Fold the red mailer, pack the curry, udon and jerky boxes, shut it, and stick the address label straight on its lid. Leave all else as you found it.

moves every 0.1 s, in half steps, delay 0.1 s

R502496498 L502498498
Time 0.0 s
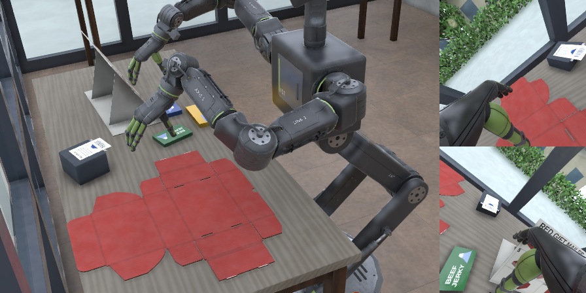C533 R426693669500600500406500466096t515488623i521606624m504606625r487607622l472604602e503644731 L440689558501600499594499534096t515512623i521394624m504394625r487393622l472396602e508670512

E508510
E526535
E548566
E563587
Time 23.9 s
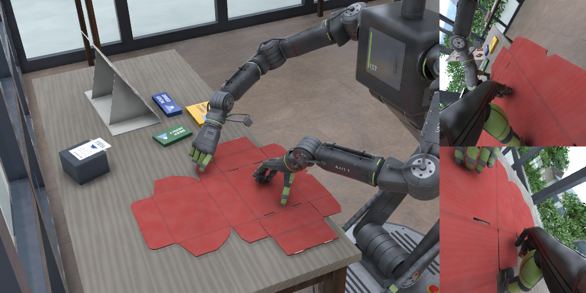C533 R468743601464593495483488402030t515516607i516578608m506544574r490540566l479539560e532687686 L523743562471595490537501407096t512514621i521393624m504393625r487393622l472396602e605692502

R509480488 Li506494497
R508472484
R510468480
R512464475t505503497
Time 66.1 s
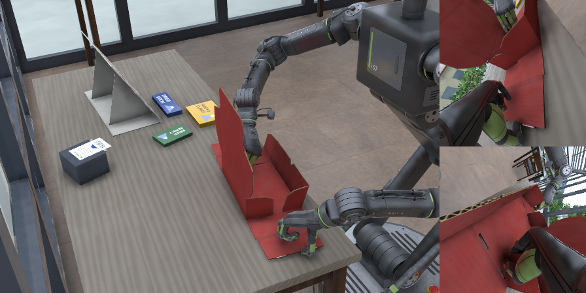C533 R500739589454587481545504411000t519531621i521545624m505538621r488547622l472588610e533686689 L529745505468593482572511431030t516485608i516423607m506456574r490460566l478461560e632710507

L495458517
L494456519502500501500t503497498
L494472515
hold
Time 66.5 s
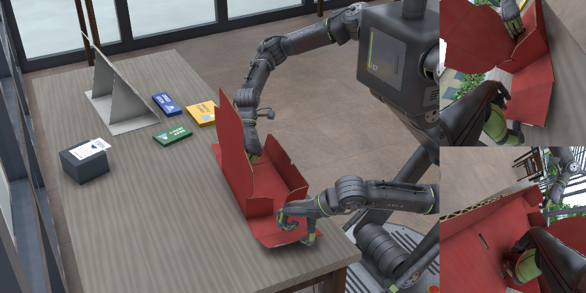C533 R500739590454587481545504411000t519531621i521545624m505538621r488547622l472588610e533686689 L529736506468593483572512431028t517483607i516423607m506456574r490460566l478461560e631709506

hold
L497500507t502499499
L497498507t501499499
L496482509
L495466513
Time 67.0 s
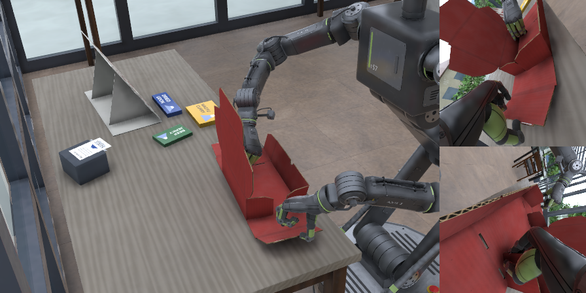C533 R500739590454587481545504411000t519531621i521545624m505538621r488547622l472588610e533686689 L529734507468593483572512431028t517483607i516423607m506456574r490460566l478461560e631708505

L493462517
L492466520t501500499
L486472529t500500499
L481480538
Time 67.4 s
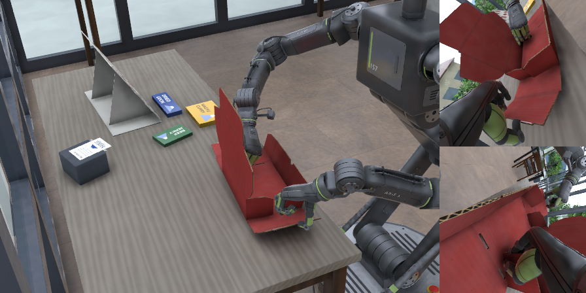C533 R500739590454587481545504411000t519531621i521545624m505538621r488547622l472588610e533686689 L528727510468593483572512432027t517482606i516423607m506456574r490460566l478461560e629707504

L481486548t500501500
L481488553t499501500
L482490555
L482494555
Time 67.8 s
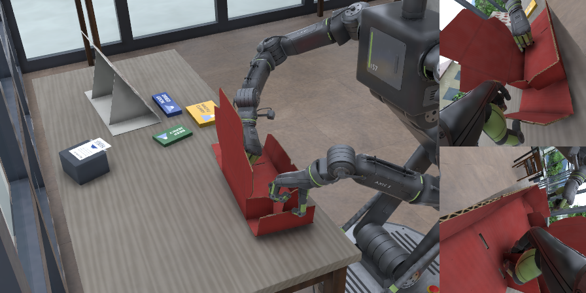C533 R500739590454587481545504411000t519531621i521545624m505538621r488547622l472588610e533686689 L525723520468593483572512432029t516484607i516423607m506456574r490460566l478461560e625707506

L483498554
L485500550
L486502546
L488504536
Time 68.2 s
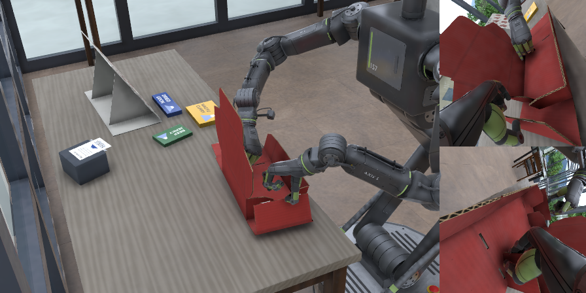C533 R500739590454587481545504411000t519531621i521545624m505538621r488547622l472588610e533686689 L522723531468593483572512432029t516484607i516423607m506456574r490460566l478461560e620709509

L496490505
L507472471502498501500
L519462441505492504500e522488477
L524460428510486508500e539492479
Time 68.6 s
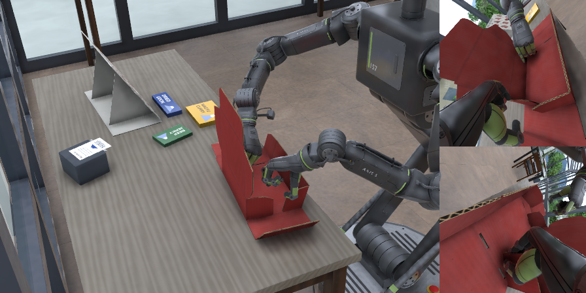C533 R500739590454587481545504411000t519531621i521545624m505538621r488547622l472588610e533686689 L522719530468593483573513433028t516483607i516423607m506456574r490460566l478461560e619709509

L526474435516472513500e555508492
L523486447522458520500
L524498456527452524500
L524498456527450524500
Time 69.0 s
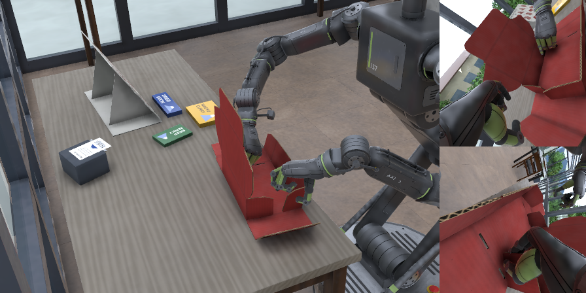C533 R500739590454587481545504411000t519531621i521545624m505538621r488547622l472588610e533686689 L528714516458590488585534459028t516483607i516423607m506456574r490460566l478461560e634712509

L523502458527450524500
L523504458527450524500
L524506460525452523500e532554582
L524506460523454522500
